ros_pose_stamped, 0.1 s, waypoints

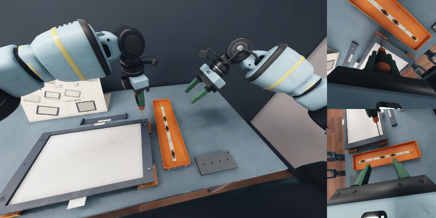R 521 -190 214, 1 65 -76, 100 0 1, 62. L 527 19 207, 0 0 -100, -93 -35 0, 29. Base. Head -10 45. Camera 182 -14 493, 70 -13 -70, -18 -98 0
right_pose: {position: {x: 0.5214, y: -0.1897, z: 0.2141}, orientation: {x: -0.663, y: -0.665, z: -0.246, w: 0.241}}
right_gripper: {position: 0.0616}
left_pose: {position: {x: 0.5269, y: 0.0187, z: 0.2069}, orientation: {x: 0.823, y: -0.568, z: 0.000, w: 0.001}}
left_gripper: {position: 0.0291}
base: {forward: 0.0000, left: 0.0000, turn_left: 0.000}
head: {pan: -0.178, tilt: 0.780}

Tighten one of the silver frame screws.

right_pose: {position: {x: 0.5213, y: -0.1898, z: 0.2138}, orientation: {x: -0.662, y: -0.665, z: -0.245, w: 0.242}}
left_pose: {position: {x: 0.5258, y: 0.0179, z: 0.2069}, orientation: {x: 0.941, y: -0.340, z: 0.000, w: 0.001}}
left_gripper: {position: 0.0003}
base: {forward: 0.0001, left: -0.0003, turn_left: 0.000}
